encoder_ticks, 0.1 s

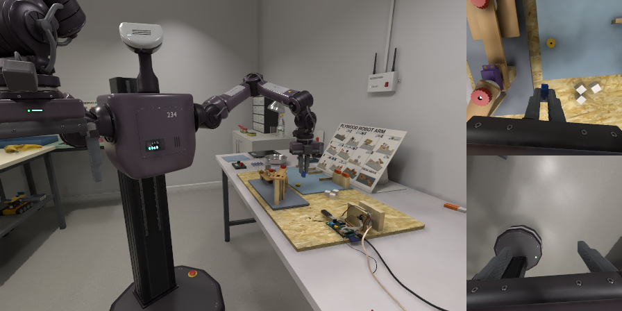R joints -12 139 27 106 -80 48 128, 425 -323 299, 0 0 -100, 0 -100 0, 110. L joints 1 117 -14 108 -70 21 69, 370 491 121, 0 1 -100, 63 77 1, 11. Torso joints 592. Base. Camera 847 -339 410, -72 66 -23, 68 73 -3
1910,3631,2351,3257,1133,2589,3504,110,2064,3377,1893,3278,1253,2288,2836,11,592,0,0,2048

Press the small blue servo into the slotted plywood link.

1910,3632,2351,3255,1132,2591,3502,110,2081,3443,1936,3357,1257,2350,2846,0,590,0,0,2048
